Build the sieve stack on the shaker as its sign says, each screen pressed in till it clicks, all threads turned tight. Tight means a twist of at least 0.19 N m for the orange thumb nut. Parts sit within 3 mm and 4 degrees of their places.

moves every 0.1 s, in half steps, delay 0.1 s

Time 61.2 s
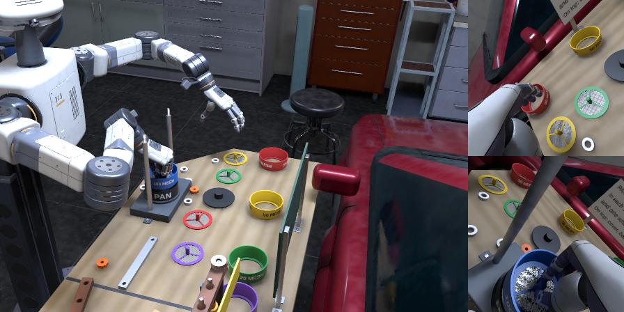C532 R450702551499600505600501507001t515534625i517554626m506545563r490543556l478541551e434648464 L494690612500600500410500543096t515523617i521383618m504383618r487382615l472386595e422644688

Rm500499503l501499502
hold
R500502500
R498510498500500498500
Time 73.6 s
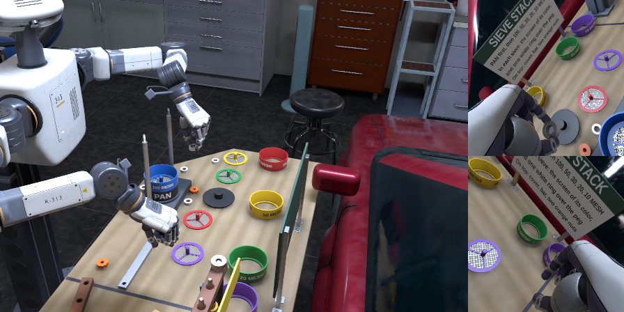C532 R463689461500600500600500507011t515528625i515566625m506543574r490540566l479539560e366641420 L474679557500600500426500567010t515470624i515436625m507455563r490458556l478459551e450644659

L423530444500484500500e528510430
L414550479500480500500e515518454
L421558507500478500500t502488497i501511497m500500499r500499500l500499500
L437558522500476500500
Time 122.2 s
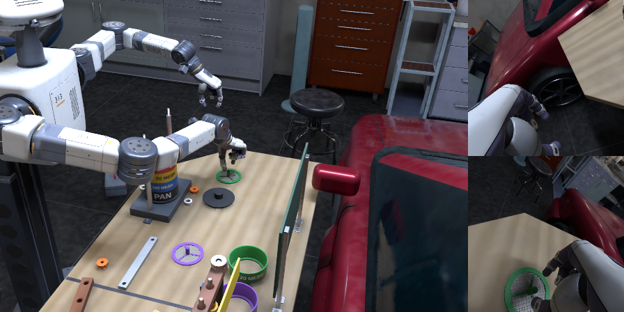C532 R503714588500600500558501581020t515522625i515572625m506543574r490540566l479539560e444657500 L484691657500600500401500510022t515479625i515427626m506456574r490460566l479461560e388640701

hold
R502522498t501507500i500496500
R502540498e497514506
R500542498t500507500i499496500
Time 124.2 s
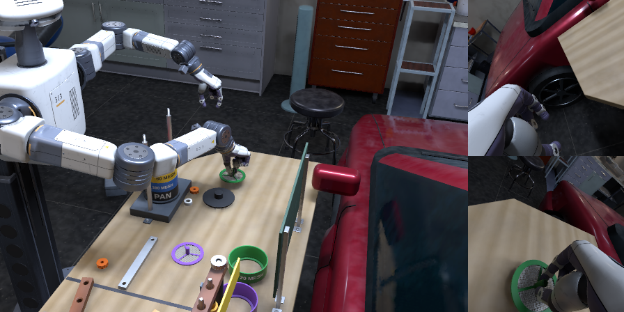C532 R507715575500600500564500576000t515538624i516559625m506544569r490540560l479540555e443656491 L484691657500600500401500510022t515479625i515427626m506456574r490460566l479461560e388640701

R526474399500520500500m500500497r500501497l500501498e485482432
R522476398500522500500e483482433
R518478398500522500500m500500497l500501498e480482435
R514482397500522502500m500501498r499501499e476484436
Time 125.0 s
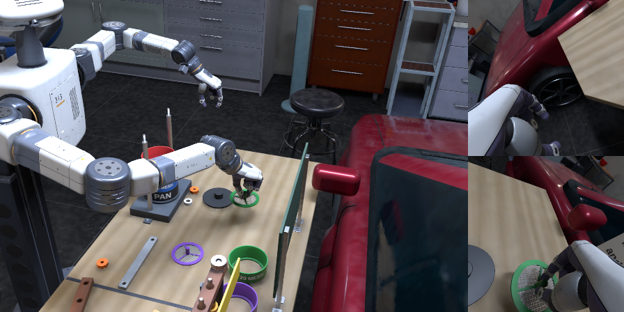C532 R515705531500600500585500553000t515538624i516559625m506545563r490542556l478541551e433649462 L484691657500600500401500510022t515479625i515427626m506456574r490460566l479461560e388640701

R499500392500526500500e460492443
R497502391500526500500e459496447
R497506393500526500500e462496454
R500508394498526500500
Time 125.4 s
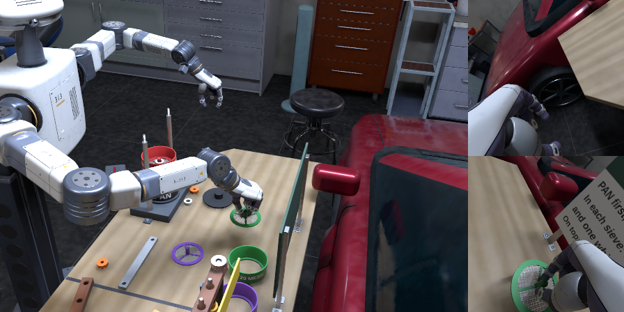C532 R515705508500600500593500535000t515538624i516559625m506545563r490543556l478541551e425648450 L484691657500600500401500510022t515479625i515427626m506456574r490460566l479461560e388639701

R504508395498528500500
R506508407500526502500
R507508422500522500500
R507506444500516500500
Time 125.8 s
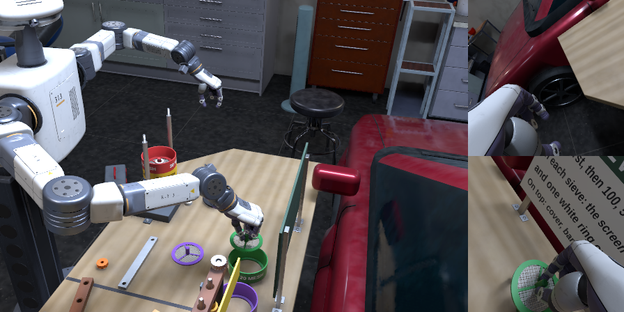C532 R515707485500600500599500516000t515538624i516559625m506545563r490543556l478541551e418648443 L484691657500600500401500510022t515479625i515427626m506456574r490460566l479461560e388640701

R508504459500512500500
R506500481
R501500494498502500500
R500500500
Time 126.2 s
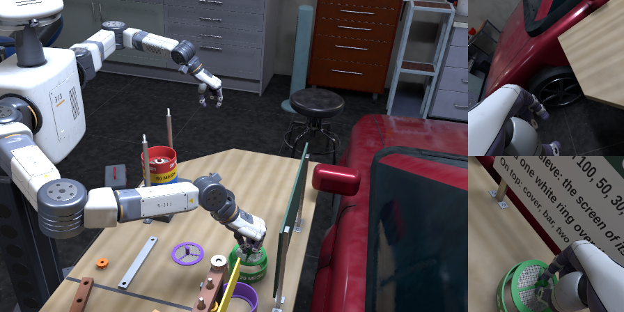C532 R516708476500600500600500507000t515538624i516559625m506545563r490543556l478541551e416649442 L484691657500600500401500510022t515479625i515427626m506456574r490460566l479461560e388640701

hold
R500502500
R498512500500500498500
R496526497501500496500e493504495
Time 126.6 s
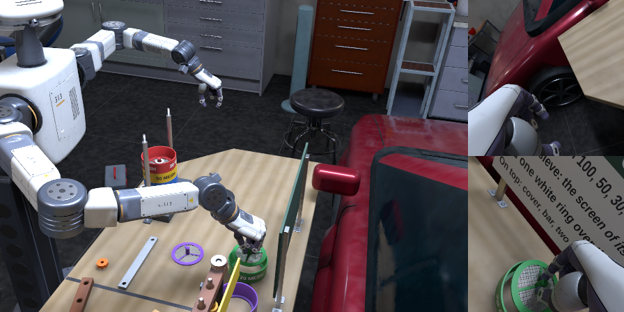C532 R516708476500600500600500507000t515538624i516559625m506545563r490543556l478541551e417649442 L484691657500600500401500510022t515479625i515427626m506456574r490460566l479461560e388639701

R496538497t502512496l500501500
R498544498
R500544500
R500540500
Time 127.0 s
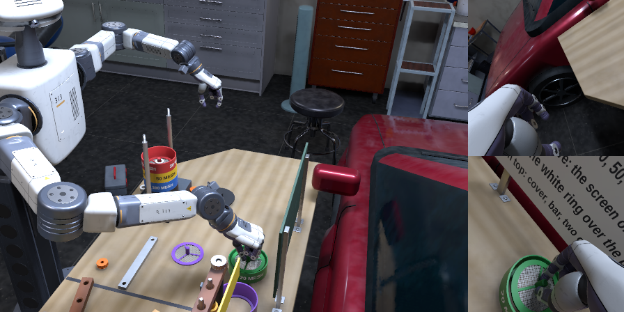C532 R516715476502600500600498507000t516538624i516559625m506545563r490543556l478542551e416651442 L484691657500600500401500510022t515479625i515427626m506456574r490460566l479461560e388640701

R500530502
R500520500
R500516500
R500522500
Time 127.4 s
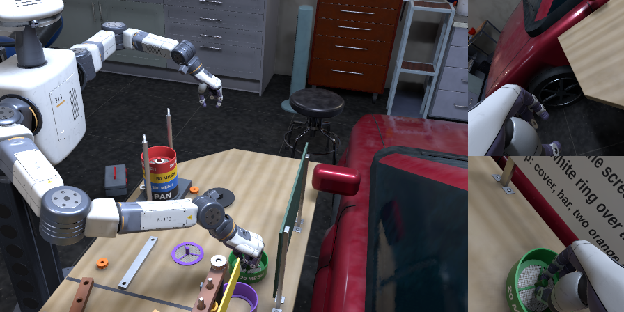C532 R516721476502600500600498507000t516538624i516559625m506545563r490543556l478542551e416654443 L484691657500600500401500510022t515479625i515427626m506456574r490460566l479461560e388640701

R500528500
R500534500
hold
hold
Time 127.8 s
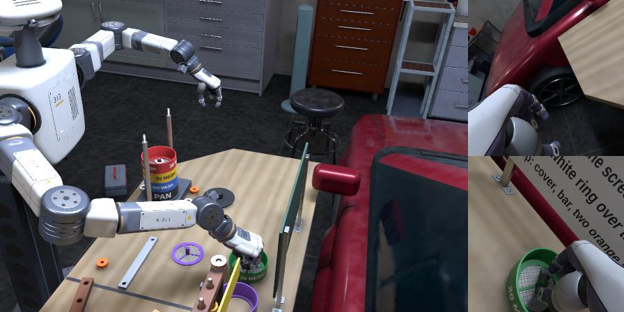C532 R516722476503600500600497507000t515538624i516559625m506545563r490543556l478542551e417655443 L484691657501600500401501510022t515479625i515427626m506456574r490460566l479461560e388640701

hold
R498514498
R498494502
R493468517500498502500t501511496
R485442536500496500500e498468491
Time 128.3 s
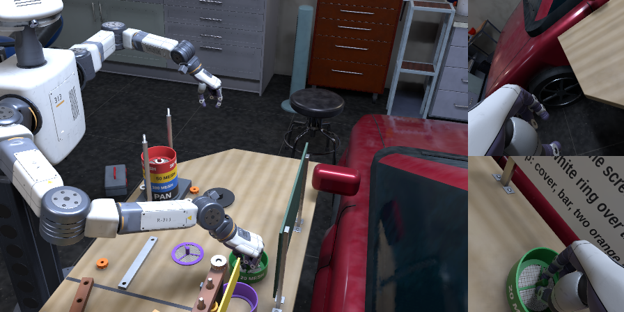C532 R516721476502600500600498507000t516538624i516559625m506545563r490543556l478542551e416655443 L484691657500600500401500510022t515479625i515427626m506456574r490460566l479461560e388640701

R473424554500492500500
R462422568500490500500
R455424573500490500500
R454428570500490500500
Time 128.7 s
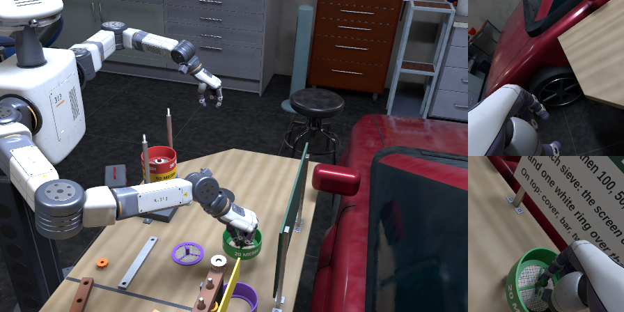C532 R510707487502600500599498512000t516538624i516559625m506545563r490543556l478542551e415648440 L484691657500600500401500510022t515479625i515427626m506456574r490460566l479461560e388640701

R449428572500490502500
R445430573500490502500e504464501
R443436574500490502500
R441440574500490502500
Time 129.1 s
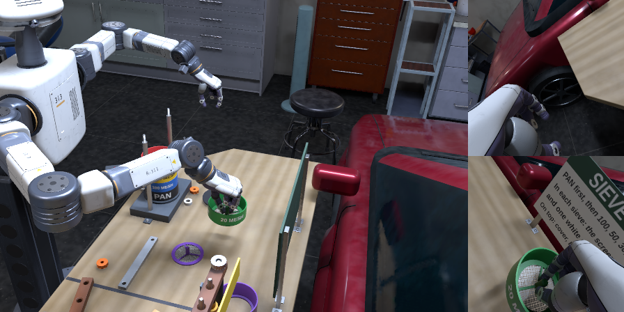C532 R500692502502600500598498519000t516538624i516559625m506545563r490543556l478542551e415642440 L484691657500600500401500510022t515479625i515427626m506456574r490460566l479461560e388640701

R437444573502490502500
R432448574502490502500
R428456574500490502500
R426460575500490500500e518470520
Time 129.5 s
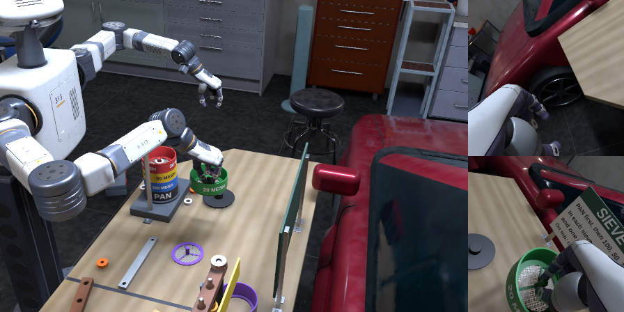C532 R486680518501600500597499526000t516538624i516559625m506545563r490543556l478542551e417636441 L484691657500600500401500510022t515479625i515427626m506456574r490460566l479461560e388640701

R424468577500490500500
R420476576500490502500
R418486576502490502500
R421492572502490502500
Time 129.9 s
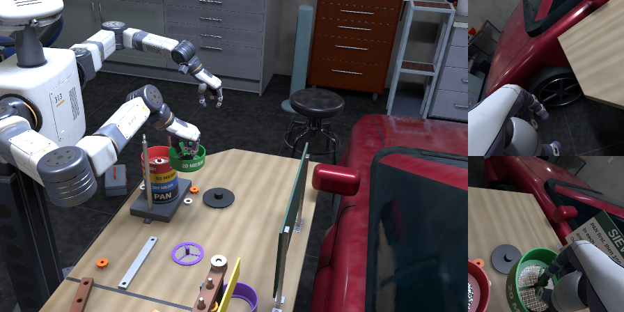C532 R470673534501600499594499533000t516538624i516559625m506545563r490543556l478542551e422631446 L484691657500600500401500510022t515479625i515427626m506456574r490460566l479461560e388640701

R424500563500490502500e531484541
R437508551500492502500e527488538
R452512537e522494533
R466510526500496500500
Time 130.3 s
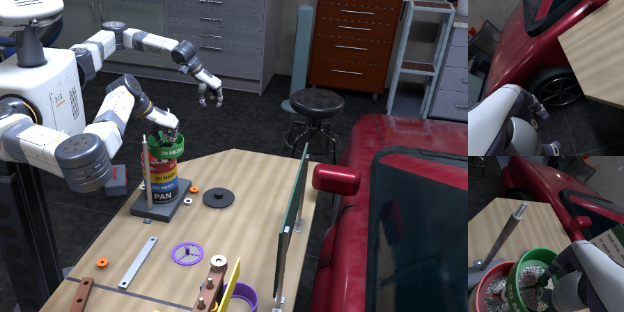C532 R454672548500600500592500539000t516538624i516559625m506545563r490543556l478542551e428628454 L484691657500600500401500510022t515479625i515427626m506456574r490460566l479461560e388640701

R483506513
hold
hold
R500500500
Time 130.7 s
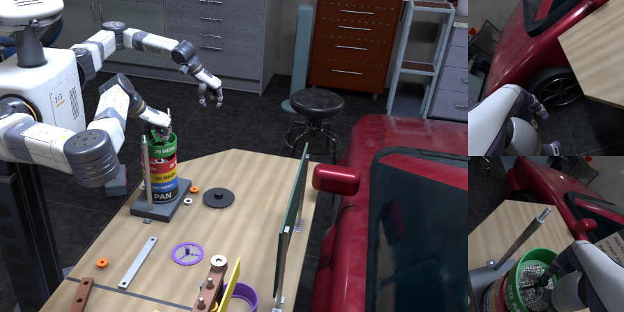C532 R449674552501600500591500541000t516538624i516559625m506545563r490543556l478542551e430628458 L484691657500600500401500510022t515479625i515427626m506456574r490460566l479461560e388640701

hold
R498510498502500498500
R495520495505500495500
R495524495
R498520498
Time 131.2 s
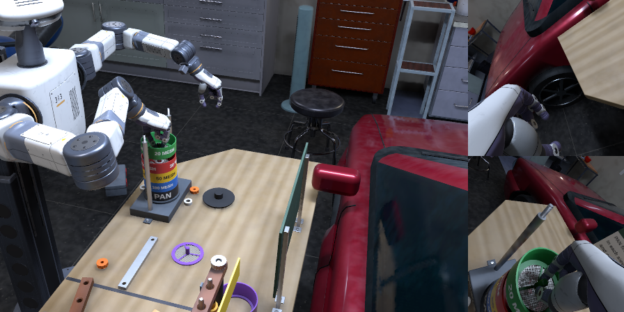C532 R449676551502600501591498541000t516538624i516559625m506545563r490543556l478542551e430630456 L484691657500600500401500510022t515479625i515427626m506456574r490460566l479461560e388640701

R502514500t500511496
R502512502
hold
R500502500500500498500
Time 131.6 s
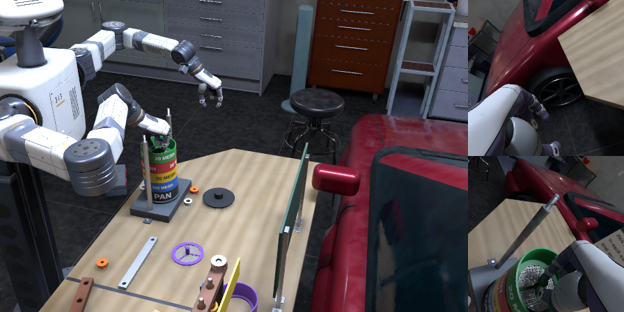C532 R449680551503600502591497541000t515538624i516559625m506545563r490543556l478542551e430633456 L484691657500600500401500510022t515479625i515427626m506456574r490460566l479461560e388640701

hold
hold
R500498500t500509497i501491497
Rt500503499i500497499
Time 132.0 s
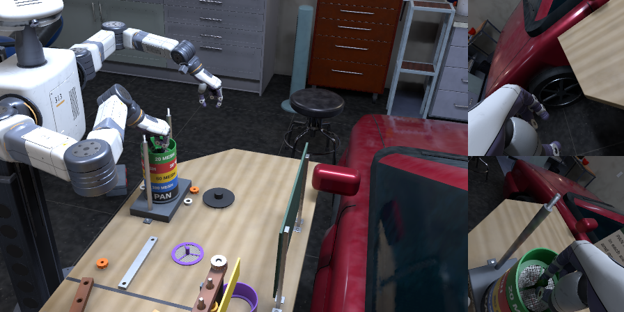C532 R449680551504600502591496541000t515538624i516559625m506545563r490543556l478542551e430633456 L484691657500600500401500510022t515479625i515427626m506456574r490460566l479461560e388640701

R500496500t500499500i500501500
Rt500497500i500503500
Rt500495500i500505500
R502496500t500481500i499517500m500498504r500498504l501498503
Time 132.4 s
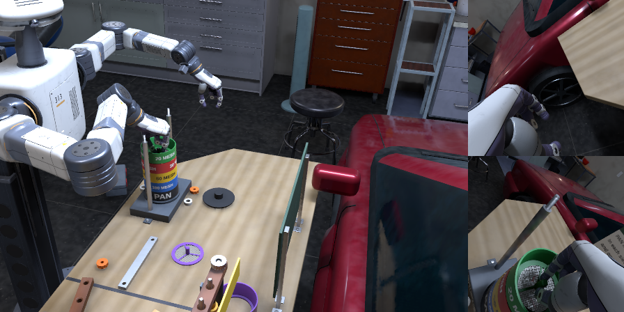C532 R449679551503600502591496541003t515536624i516562625m506545563r490543556l478542551e430633456 L484691657500600500401500510022t515479625i515427626m506456574r490460566l479461560e388640701

R500480500t500480500m500497505l500499503
R502464500t500485500m500500507r500498507l500499504
R512452500500494502500m500500506r500500504l500499502
R529452500502488502500m500500506r500500504l501498504
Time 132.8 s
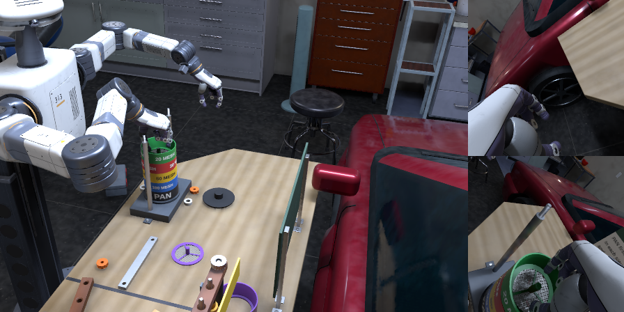C532 R449674551503600502591496541029t515516624i515578626m506544569r490541561l478541555e430630456 L484691657500600500401500510022t515479625i515427626m506456574r490460566l479461560e388640701

R555464501504476503500r500500502l501499504e485490483
R578480499504466503500r500500502l501499503e489506486
R590496497504462503500r500500502l500500502
R590510497504462503500
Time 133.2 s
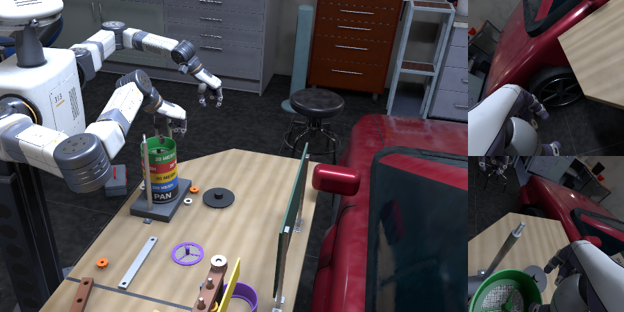C532 R462667551500600504581497558031t515515624i515578626m506543574r490541565l479539559e427628453 L484691657500600500401500510022t515479625i515427626m506456574r490460566l479461560e388640701

R584532496504464503500m500500501r500499501
R575552494504462503500
R551574492502462502500
R528590491502462502500
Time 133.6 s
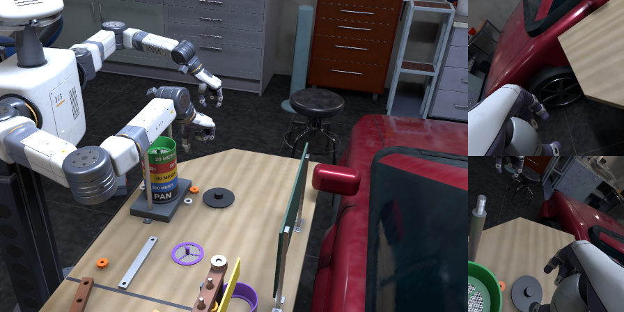C532 R479675550496600506562498578031t515515624i515578626m506543574r490540566l478539560e429637455 L484691657500600500401500510022t515479625i515427626m506456574r490460566l479461560e388640701

R506598491501462504500
R491600494501460504500e497558506
R478600496501460504500e496554507
R470596496499462504500
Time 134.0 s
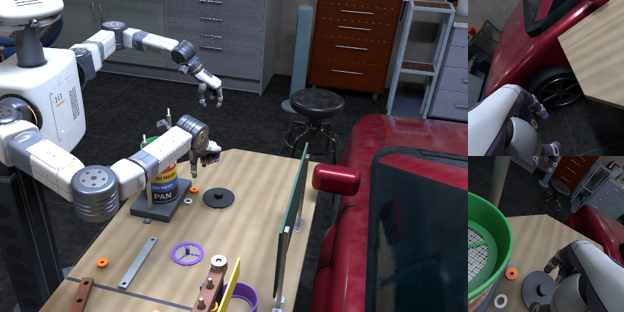C532 R479696549491599505538499593031t515515624i515578626m506543574r490540566l478539560e430650456 L484691657500600500401500510022t515479625i515427626m506456574r490460566l479461560e388640701

R466586497499466504500
R467572500500472502500
R473554501500480502500
R479538502500486502500
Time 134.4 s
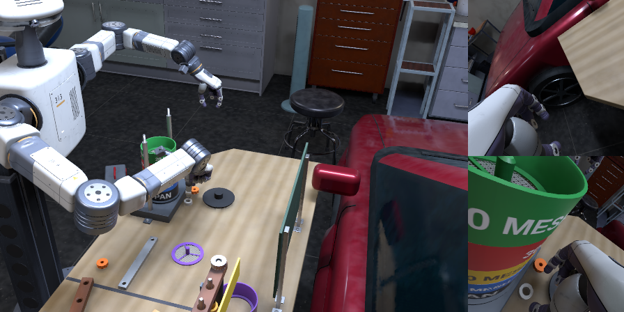C532 R472714548487599502515500599031t515515624i515578626m506543574r490540566l479539560e428661458 L484691657500600500401500510022t515479625i515427626m506456574r490460566l479461560e388640701

R489520502500492502500
hold
hold
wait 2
R500520498t500505500i500495500
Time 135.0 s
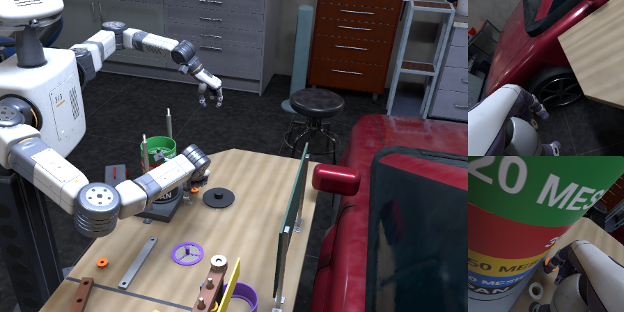C532 R470717548486599501510500599031t515515624i515578626m506543574r490540566l479539560e428664459 L484691657500600500401500510022t515479625i515427626m506456574r490460566l479461560e388640701

R500538498
R500538498t500505500i500495500e497512504
R500524498t500504500i500494500
R500510500t500504500i500494500
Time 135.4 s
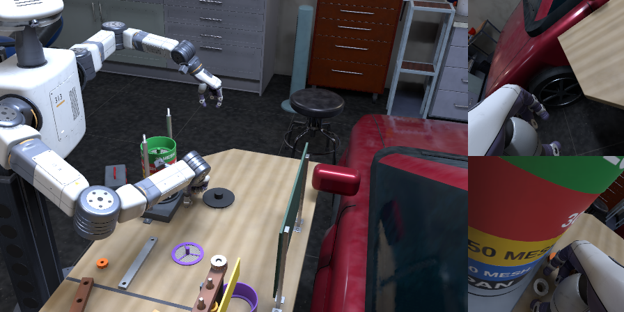C532 R471723548486599502511500599024t515520624i515574626m506543574r490540566l479539560e427666460 L484691657500600500401500510022t515479625i515427626m506456574r490460566l479461560e388640701

R500504500t500504500i500494500
Rt500505500i500494500
Rt500505500i500494500
Rt500506500i500494500
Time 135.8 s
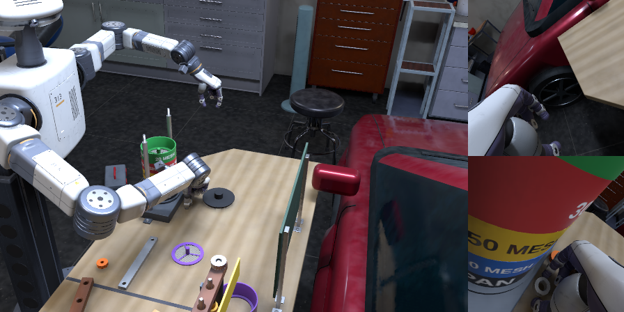C532 R471724548486599501511500599018t515522625i515567626m506543574r490540566l479539560e427666460 L484691657500600500401500510022t515479625i515427626m506456574r490460566l479461560e388640701

Rt500506500i501494500
Rt500507500i501493500
R500502500t500506499i500496499
R500488500t501511497i501492497m500500498r500500498l500500498
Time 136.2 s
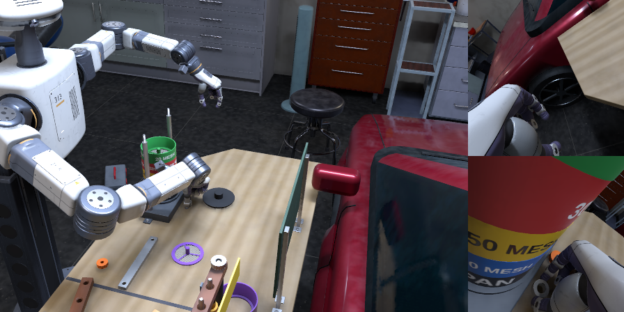C532 R471724548486599501511500599014t515523625i516561626m506543574r490540566l479539560e428666460 L484691657500600500401500510022t515479625i515427626m506456574r490460566l479461560e388640701

R500470500t501515496i502488495m500500497r500500497l501500497
R503446494m500500497r500500497
R502430490500498500500t501509498i501492497m500500497r500500497l501501497
R503418486t501506499i500495499m500500497r500500497
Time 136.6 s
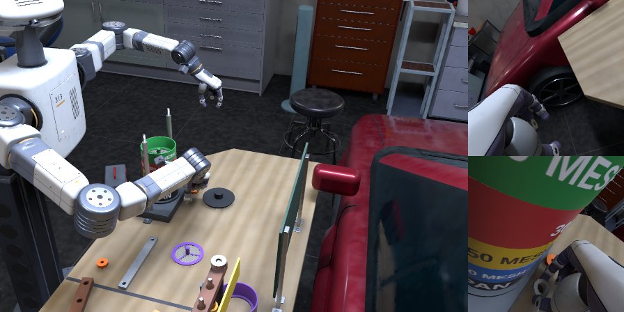C532 R471718548486599501511500599012t515526625i516561626m506543572r490540563l479539557e428664459 L485691657500600500401500510022t515479625i515427626m506456574r490460566l479461560e388640701

R505406487m500500497r500500497l500500498e505452487
R505404487m500500497r500501498l500501498e505446487
R504404489t501506499i501493498
R499402494
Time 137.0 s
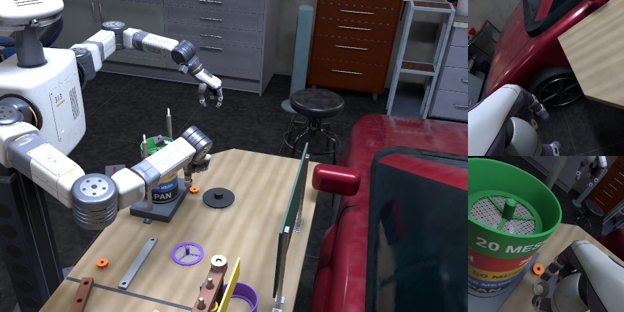C532 R472698545486599501510500600012t515525625i515562626m506544568r490540560l479540554e429654456 L484691657500600500401500510022t515479625i515427626m506456574r490460566l479461560e388640701

R496404497
R487406504e506452501
R473412511e502452498
R449436523e497462493
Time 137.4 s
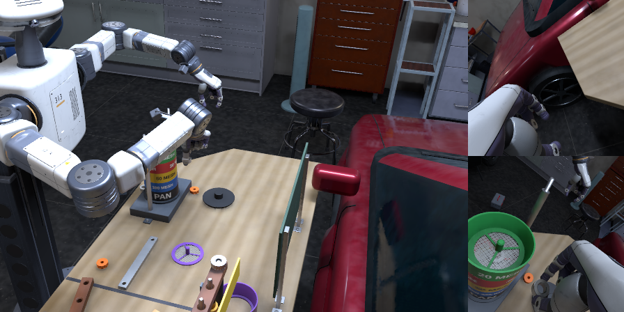C532 R471678544486599501510500600013t515525625i515561626m507544567r490541560l479541553e429645455 L484691657500600500401500510022t515479625i515427626m506456574r490460566l479461560e388640701

R429466529
R426492526
R435508520
R448514514t502506498i501495498
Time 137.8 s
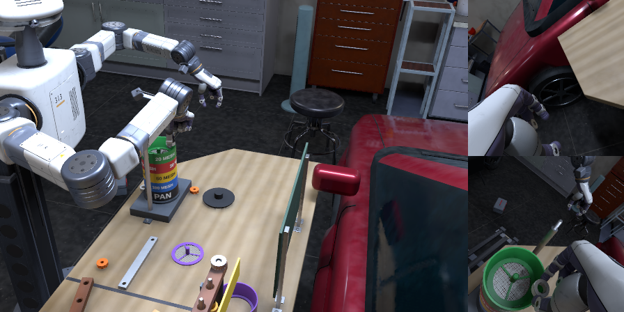C532 R458669549487599501510500600013t515525625i515561626m507544567r490541559l479541553e428639454 L484691657500600500401500510022t515479625i515427626m506456574r490460566l479461560e388640701

R464514509
R481508504
Rt501506499
hold
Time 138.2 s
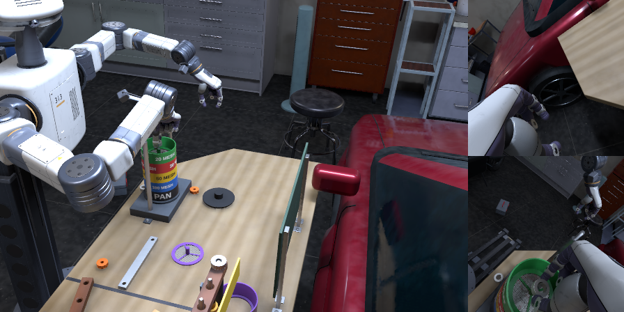C532 R449671552486599501510500600013t516525624i516562625m507544567r490541559l479541553e427640452 L484691657500600500401500510022t515479625i515427626m506456574r490460566l479461560e388640701

hold
hold
R501506504
R503514507500500498500
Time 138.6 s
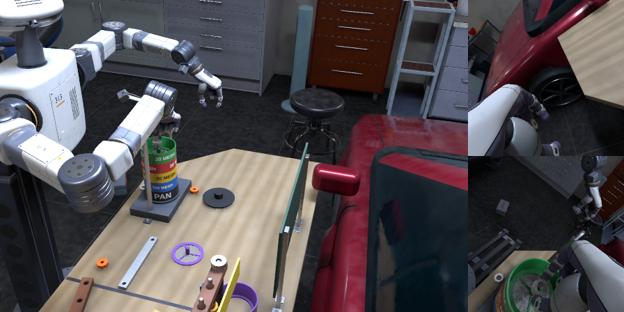C532 R449671552486599501510500600013t516525624i516562625m507544567r490541559l479541553e427640452 L484691657500600500401500510022t515479625i515427626m506456574r490460566l479461560e388640701

R503520505
R500522502
R500526500
R500528498
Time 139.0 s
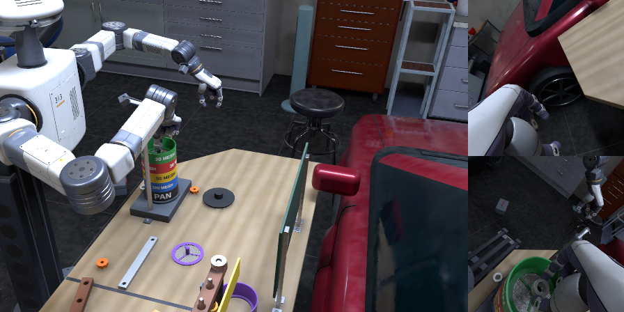C532 R450675553487599501510500600013t516525624i516562625m507544567r490541559l479541553e428642453 L484691657500600500401500510022t515479625i515427626m506456574r490460566l479461560e388640701

R500522500
R500514500
hold
R500502500
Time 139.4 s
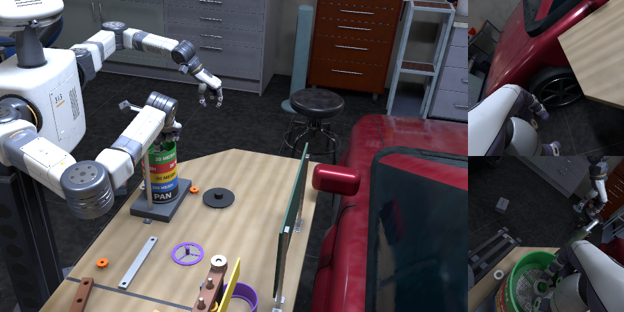C532 R450680552487599501510500600013t516525624i516562625m507544567r490541559l479541553e427645452 L484691657500600500401500510022t515479625i515427626m506456574r490460566l479461560e388640701

hold
hold
Rt500503500i500497500
R500498500t500499500i500499500e500492500
Rt500498500i500502500
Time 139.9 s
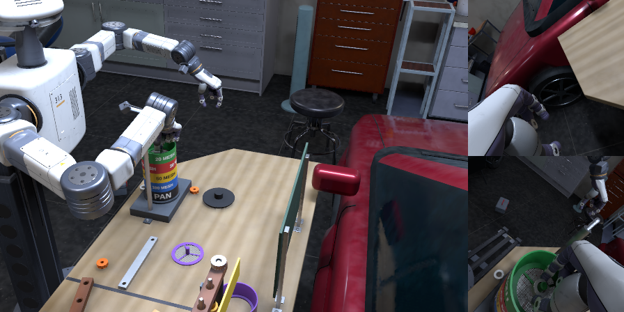C532 R450680552487599501510500600013t516525625i515562626m507544567r490541559l479541553e427645452 L484691657500600500401500510022t515479625i515427626m506456574r490460566l479461560e388640701

R500498500t500496500i500504500
Rt500495500i500510500m500500502r500500502l500499501
R500496500t500497500r500500503l500500503
R500480500t500501500m500500502r500500503
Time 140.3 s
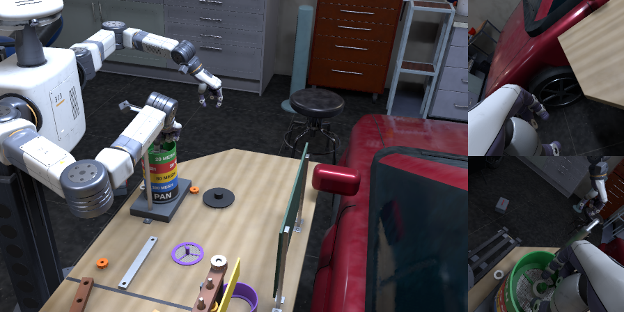C532 R450679552487599501510500600021t515520625i516569626m507543568r490541560l479540554e427644452 L484691657500600500401500510022t515479625i515427626m506456574r490460566l479461560e388639701

R500462498m500500505r499500503l500500503
R507450485498506498500
R515452466498512498500r500500502
R527464436500524498500r500500502l500500501
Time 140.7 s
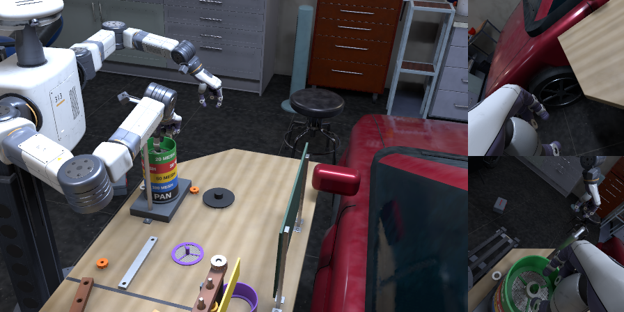C532 R451671550488599501513501599021t516522625i516572626m507543573r490541564l478540558e427641452 L484691657500600500401500510022t515479625i515427626m506456574r490460566l479461560e388639701

R536484409501532496500e441490437
R539502398499536496500l500499501e431494435 Le500504500
R539516398499538496500m500500501e432504442
R538534401497538495500e431510446
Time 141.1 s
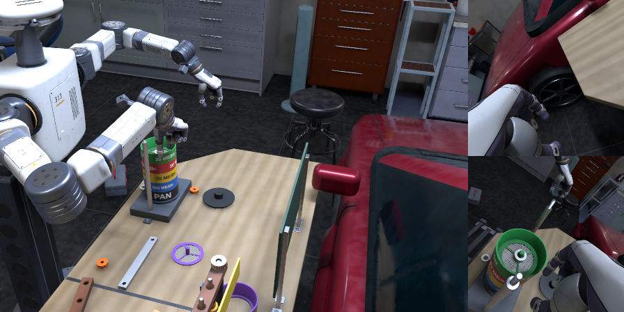C532 R458669531491600504536500593021t516522625i516572626m507543574r490541566l478540559e416638440 L484691657500600500401500510022t515479625i515427626m506456574r490460566l479461560e388639701

R535548405497538495500l501500501
R531562414496538497500
R528572422496538497500
R526578428497538495500
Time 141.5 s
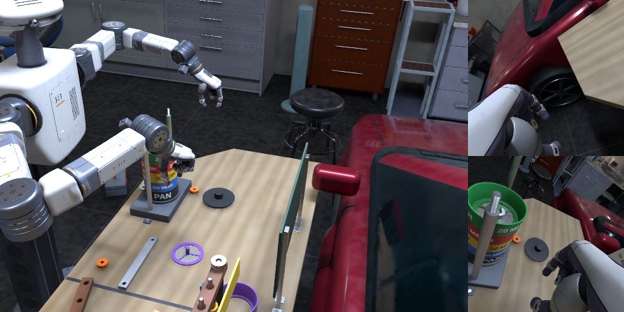C532 R465680512494600504561500579021t516522625i516572626m507543574r490541566l479539560e401641430 L484691657500600500401500510022t515479625i515427626m506456574r490460566l479461560e388640701

R528584432497538495500
R527586436497538495500
R526588442494538497500
R523582454494534497500
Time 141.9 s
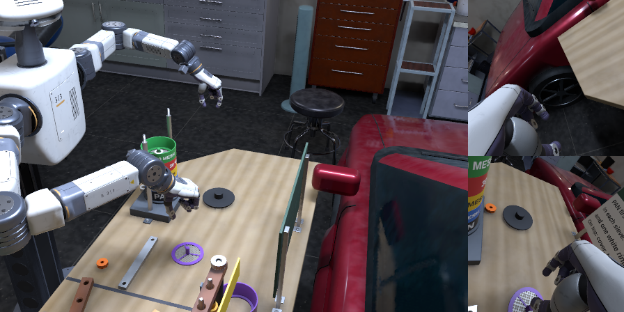C532 R471698497498600503581500559021t516522625i516572626m507543574r490541566l479539560e392647426 L484691657500600500401500510022t515479625i515427626m506456574r490460566l479461560e388640701

R519574467496528497500e498516502
R512556482498520498500
R506540491498514498500
R501522496498508500500
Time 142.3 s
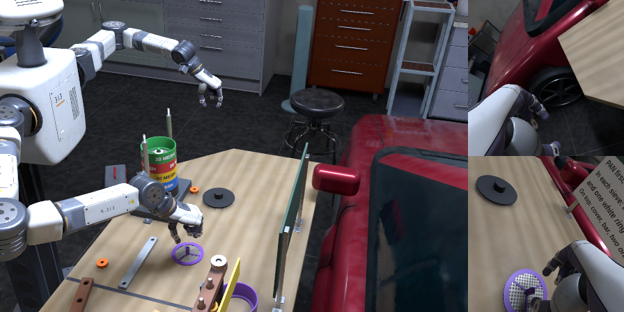C532 R475712491500600501590500543021t516522625i516572626m507543574r490541566l479539560e391651426 L484691657500600500401500510022t515479625i515427626m506456574r490460566l479461560e388640701

hold
hold
R500522502t499505500i499494500
R500542500
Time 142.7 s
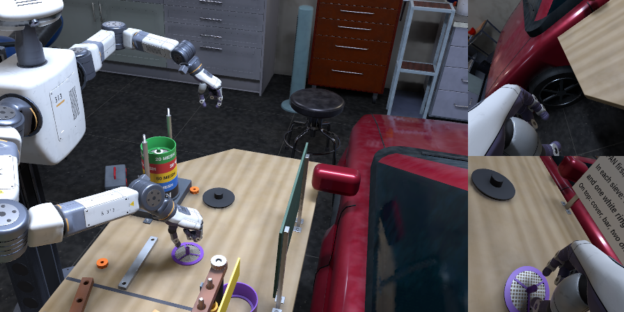C532 R475714490500600500591500541021t515522625i516572626m507543574r490541566l479539560e391652427 L484691657500600500401500510022t515479625i515427626m506456574r490460566l479461560e388640701

R500542500t500505500i500494500
R500528500t500505500i500493500
R500514500t500505500i501493500
Rt500505500i501493500
